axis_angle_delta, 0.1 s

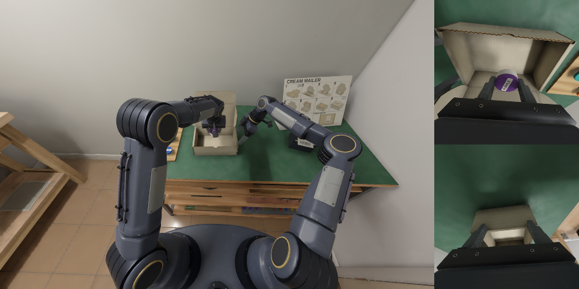R 600 -100 84, -2 44 -90, -100 -1 1, 89. L 608 37 112, 35 2 -93, -5 100 0, 48. Base. Camera 49 2 655, 65 2 -76, 3 -100 0

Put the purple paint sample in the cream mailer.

right position: 0.0 -0.1 -1.1; rotation: -0.82 -0.57 -0.02 1.3; gripper: 9.0
left position: 1.4 -3.7 -1.9; rotation: -0.01 -0.35 -0.94 1.3; gripper: 3.9
base: 0.0 0.0 0.0
